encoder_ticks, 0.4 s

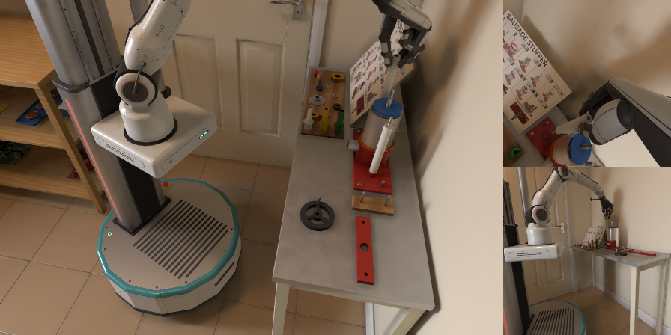R joints -39 27 70 -18 52 -17, 640 471 1072, 7 -6 -100, 75 66 1, 12, tips 20 48 176, 34 83 178, 8 79 177, -15 61 79, -31 59 72. Torso joints 457. Base. Camera 840 -543 1594, -40 57 -71, 82 57 -1
1606,2356,2844,1846,2644,1860,12,20,48,176,34,83,178,8,79,177,-15,61,79,-31,59,72,457,0,0,2048

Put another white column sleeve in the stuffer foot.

1606,2370,2931,1871,2523,1907,0,21,63,171,31,73,174,8,73,174,-15,61,80,-30,59,73,458,0,0,2048
